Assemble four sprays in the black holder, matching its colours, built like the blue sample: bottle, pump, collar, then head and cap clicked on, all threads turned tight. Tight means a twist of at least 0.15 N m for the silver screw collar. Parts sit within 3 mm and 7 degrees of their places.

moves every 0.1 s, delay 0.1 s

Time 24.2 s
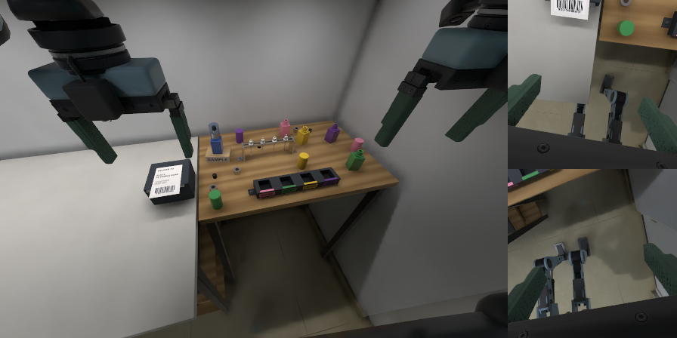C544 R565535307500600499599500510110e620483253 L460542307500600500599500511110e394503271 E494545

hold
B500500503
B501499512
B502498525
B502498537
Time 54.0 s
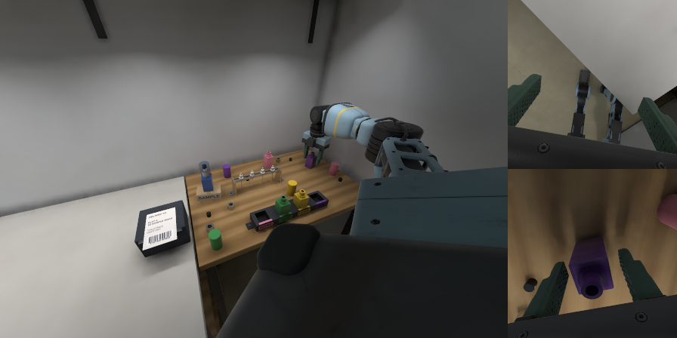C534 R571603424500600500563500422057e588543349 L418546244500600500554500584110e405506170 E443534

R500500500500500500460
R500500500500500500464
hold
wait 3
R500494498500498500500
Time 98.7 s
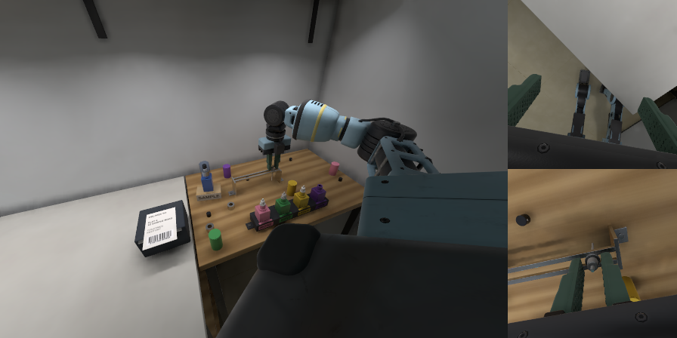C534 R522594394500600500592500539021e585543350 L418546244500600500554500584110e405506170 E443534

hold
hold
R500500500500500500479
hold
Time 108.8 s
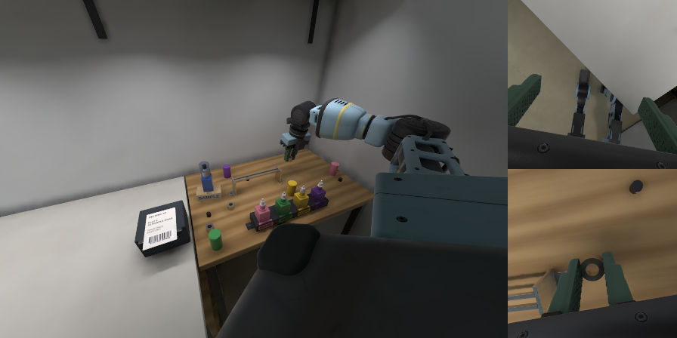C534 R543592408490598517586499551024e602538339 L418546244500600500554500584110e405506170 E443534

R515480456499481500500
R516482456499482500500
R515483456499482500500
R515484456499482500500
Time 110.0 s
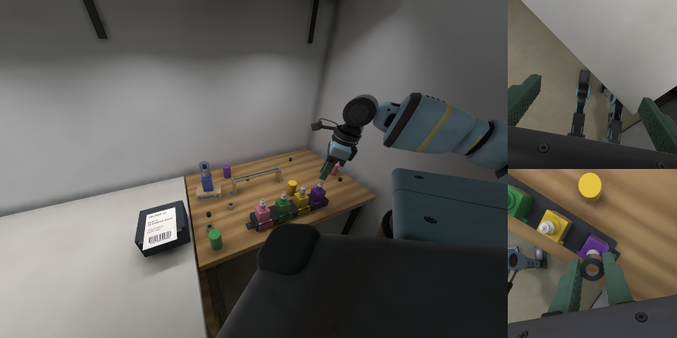C534 R559581364482598507538500592024e625534308 L418546244500600500554500584110e405506170 E443534

hold
hold
R500502501
R499504501
R499509501
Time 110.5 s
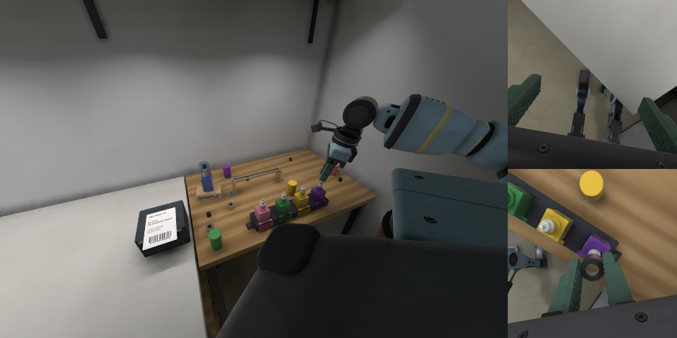C534 R559581364482598507538500592024e625534308 L418546244500600500554500584110e405506170 E443534

R500512500
R500514500
R500513500
R500511500
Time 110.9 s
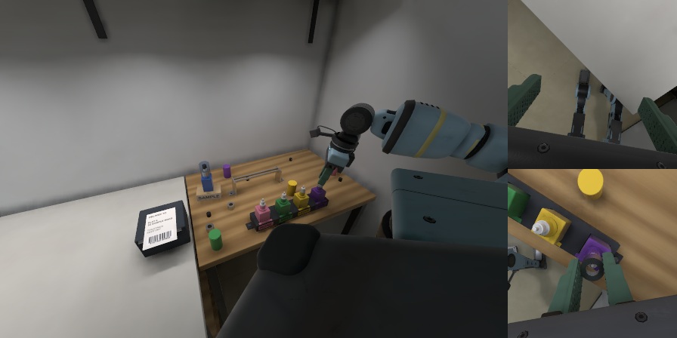C534 R558587364482598507538500592024e625535308 L418546244500600500554500584110e405506170 E443534

R500508500
R500506500
R500504500
hold
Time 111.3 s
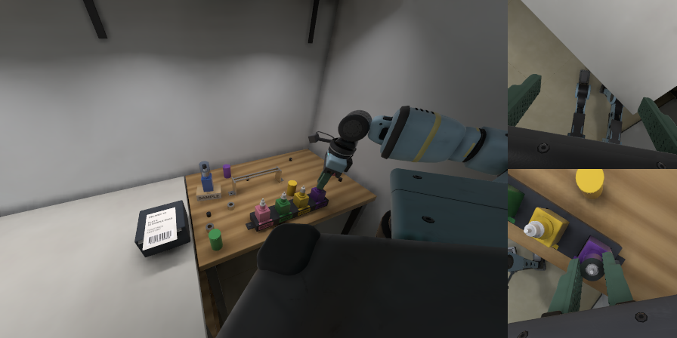C534 R558590364482598507538500592024e625535308 L418546244500600500554500584110e405506170 E443534

hold
R500501500500507500500
R500501501500515500500e501500498
R500501501500519500500
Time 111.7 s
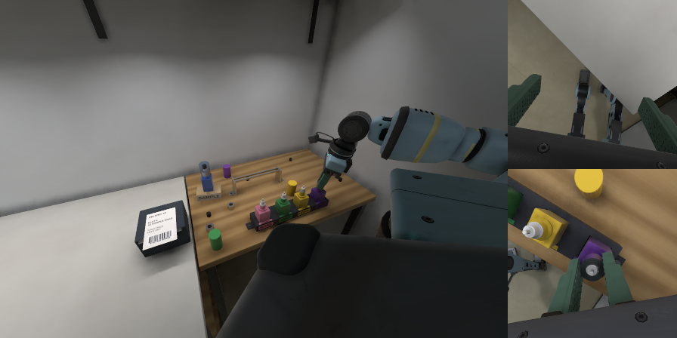C534 R558590364483598508544500590024e625534307 L418546244500600500554500584110e405506170 E443534

R500501500500519500500
R500501500501519500500
R500501500500519500500e501499499
R500501501500519500500
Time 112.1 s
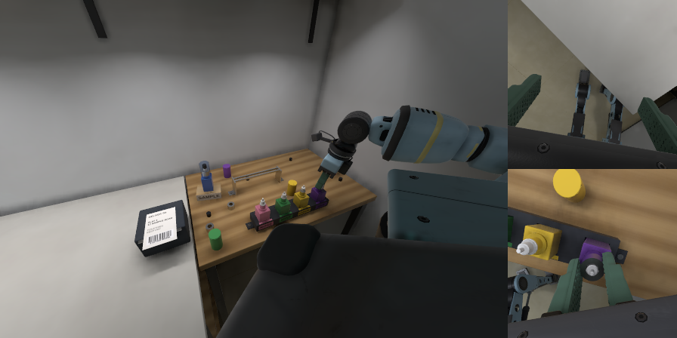C534 R559590364486598513568500574024e625533307 L418545244500600500554500584110e405506170 E443534

R500501501500517500510
R500501500500511500500
hold
hold
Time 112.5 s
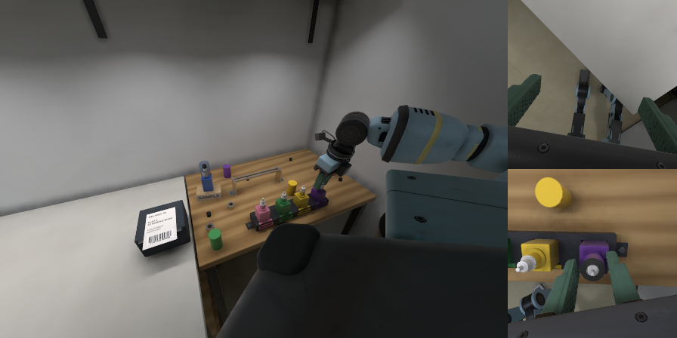C534 R559590364489598516581500558034e625532307 L418546244500600500554500584110e405506170 E443534

hold
R500500500499500500500
R501500500498500499500
R501500500495500496500
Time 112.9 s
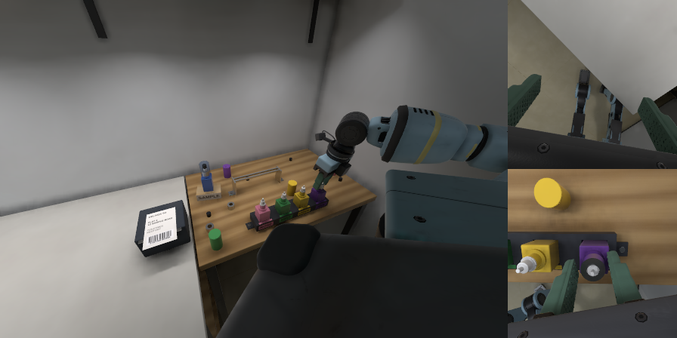C534 R559590364490598514581500558034e625532308 L418546244500600500554500584110e405506170 E443534

R500500499493500495500
R500500499493500495500
R501500500493500494500e492501516
R500500500494500495500
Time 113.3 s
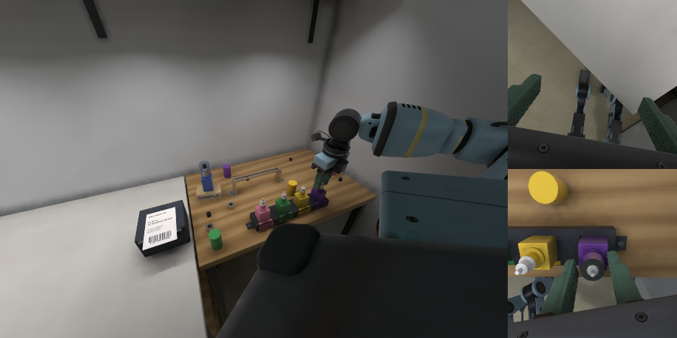C534 R559590364498600504581500558034e621531314 L418546244500600500554500584110e405506170 E443534

R500500500496500498500
hold
hold
R500500500
hold
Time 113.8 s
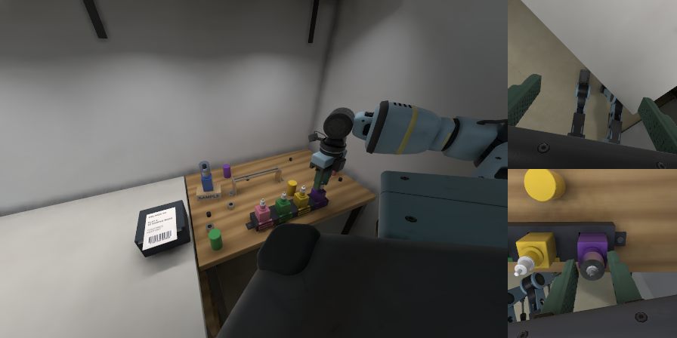C534 R559590363500600500581500558034e620531316 L418546244500600500554500584110e405506170 E443534

hold
R500500500500500499500
R500500500500500499466
hold
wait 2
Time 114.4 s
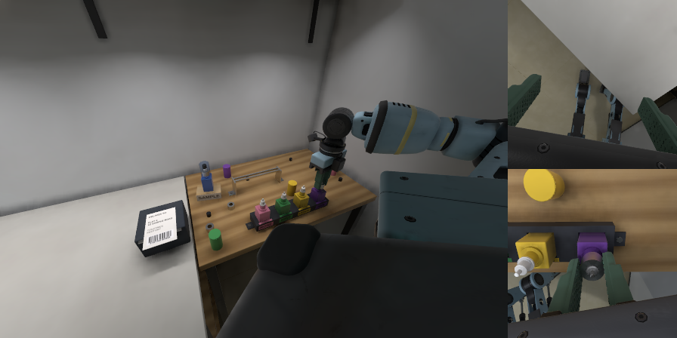C534 R559590364500600500581500558024e620531317 L418546244500600500554500584110e405506170 E443534

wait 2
R501500500500523500500
R501500500500546500500e500496499
R501500500500554500500
R500500500500555500500e500498500
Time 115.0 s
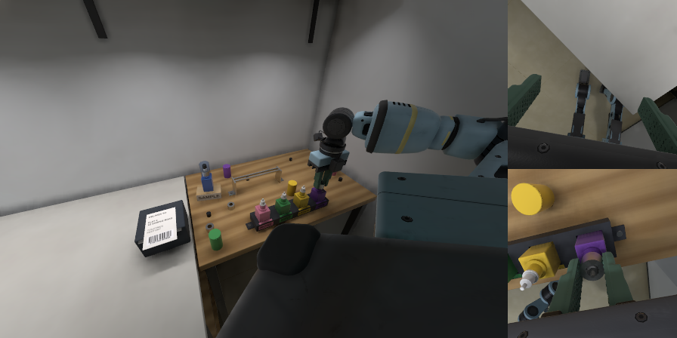C534 R559590364500600500598500519024e620529316 L418546244500600500554500584110e405506170 E443534

R500500500500556500500
R500500500500555500500e500498500
R501500500500555500500
R500500500500556500500
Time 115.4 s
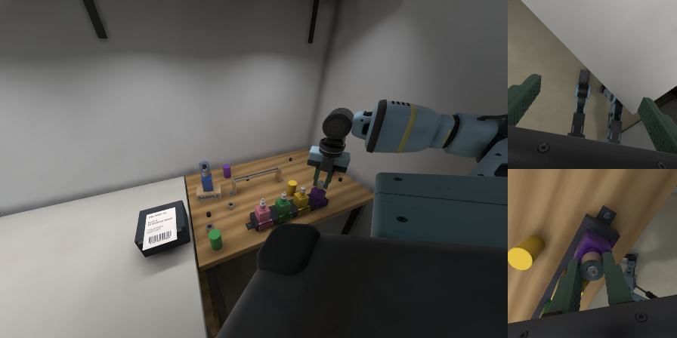C534 R559590364500600500581500441024e620528316 L418546244500600500554500584110e405506170 E443534

R500500500500556500500e499495500
R500500500500555501500
R500500500500556501500e500497499
R500500500500551500500
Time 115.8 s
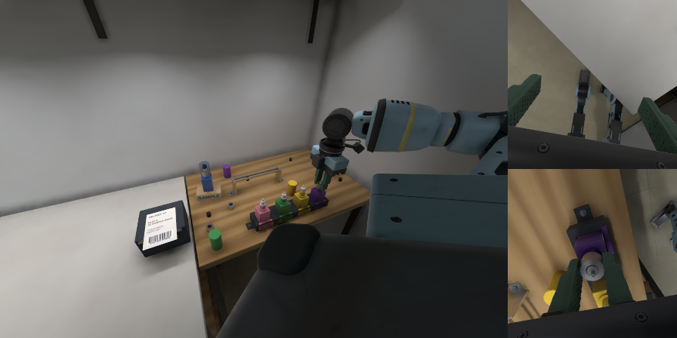C534 R559590363500600500511500401024e620526316 L418546244500600500554500584110e405506170 E443534

R500500500500533500500
hold
hold
hold
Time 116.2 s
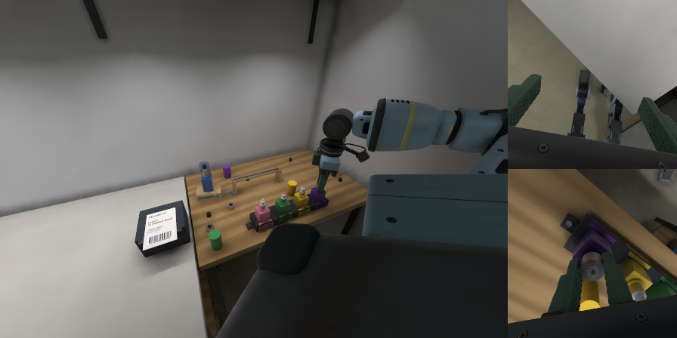C534 R559591363500600500471500404024e619525316 L418546244500600500554500584110e405506170 E443534

R500500500500500500510
hold
hold
hold
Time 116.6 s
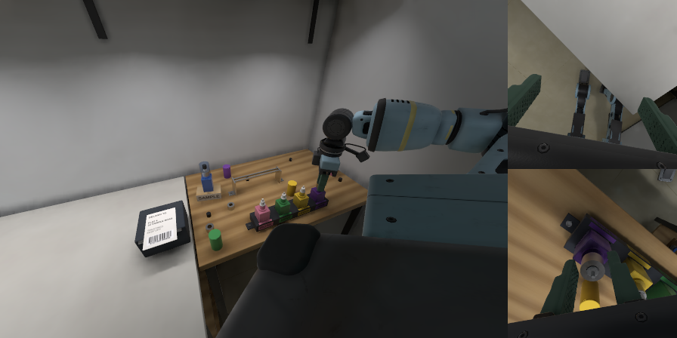C534 R559591363500600500471500404034e619525316 L418546244500600500554500584110e405506170 E443534

R500500500500488500500
R500500500500466500500e501505500
R500500500500451500500
R500500500500446500500e501507501
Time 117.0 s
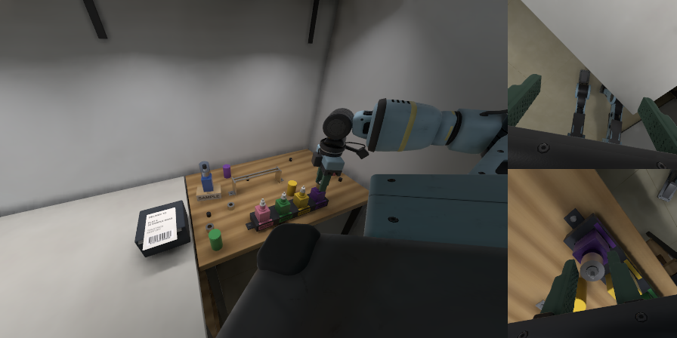C534 R559590363500600500514500401034e620526316 L418546244500600500553500584110e405506170 E443534

R500500500500445499500
R500501500500445500500e500504501
R500500500500445500500
R500500500501445500500e501506500
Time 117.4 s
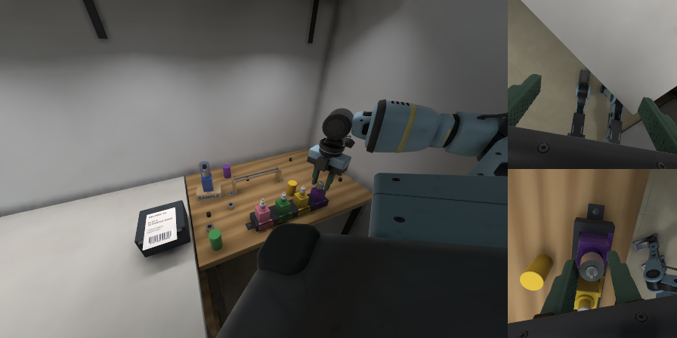C534 R559591363500600499582500443034e620528316 L418546244500600500554500584110e405506170 E443534

R500500500501446500500
R500500500500446500500e501505500
R501500500500445499500
R500500500500445499500e500503501
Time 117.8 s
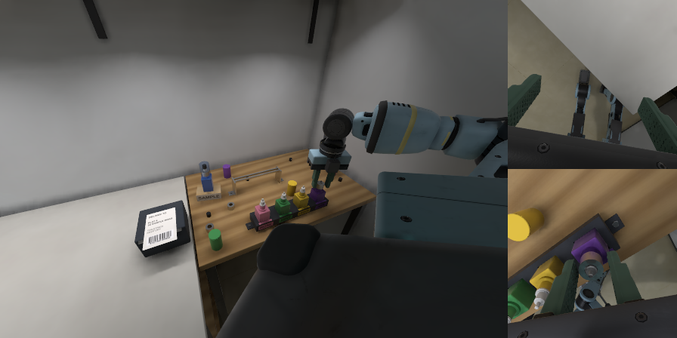C534 R559591363500600500598500521034e620530316 L418546244500600500554500584110e405506170 E443534

R500500500500445500500
R500500500500446500500e501505500
R500500500501445500500
R500500500501445500500e500504500
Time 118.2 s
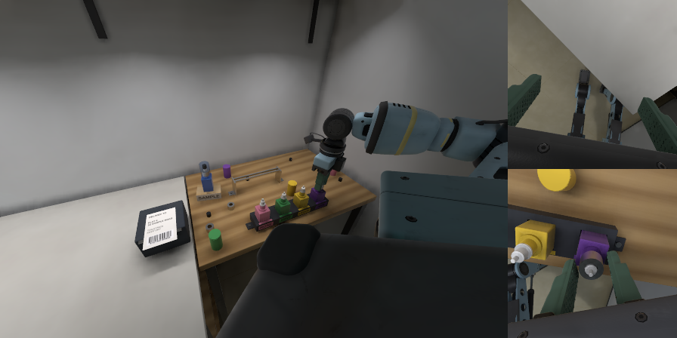C534 R559591363500600500551500586034e620532316 L418546244500600500554500584110e405506170 E443534

R500500500500445499500
R500500500500446499500e500504501
R500500500500445500500
R500500500500445500500e501505500
